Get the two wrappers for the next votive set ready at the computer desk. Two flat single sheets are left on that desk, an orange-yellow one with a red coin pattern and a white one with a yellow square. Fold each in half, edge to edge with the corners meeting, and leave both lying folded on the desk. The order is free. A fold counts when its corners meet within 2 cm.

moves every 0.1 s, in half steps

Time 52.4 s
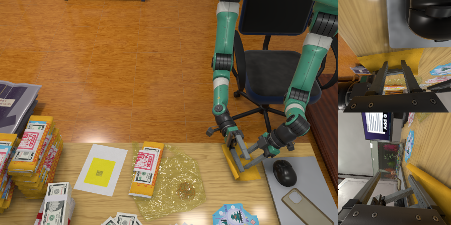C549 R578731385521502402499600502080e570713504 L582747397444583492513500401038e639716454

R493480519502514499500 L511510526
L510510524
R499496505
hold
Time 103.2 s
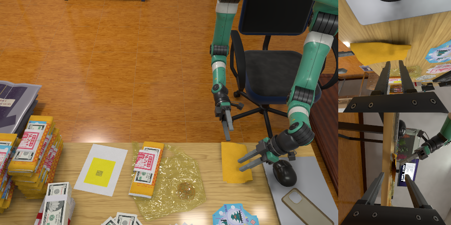C549 R573745427504501400500400499064e575729548 L574738387442581502497501400024e634702439

R509528495 L476552491499504491500
R506524494 L488544496
R504520491500502500500 L493538497
R502510485 L496530498
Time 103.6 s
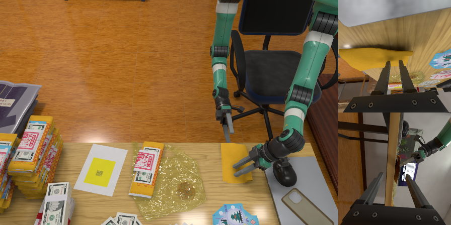C549 R574749425503500400500400500064e575729545 L571746386444583503496501400024e631700438

R500504481 L498524501
R501502486 L500516507
L501510518500498500500
L501510532
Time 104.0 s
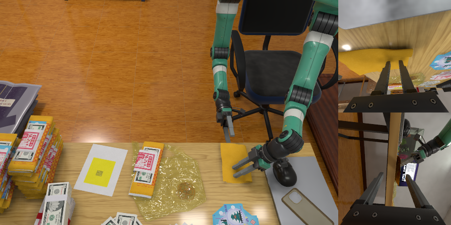C549 R574749423502500400500400500064e574728543 L571747387444583501497500400024e632701439

L503510547502496499500
L505510558
L506510564502496499500
L504510568502496499500
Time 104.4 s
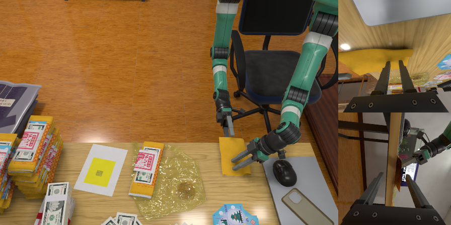C549 R574749423502500400500400500064e574729543 L571747395443582500499499400024e633708446

L505510570503496501500
L505510570503496501500
L506510569
R501500502 L504510565502498499500
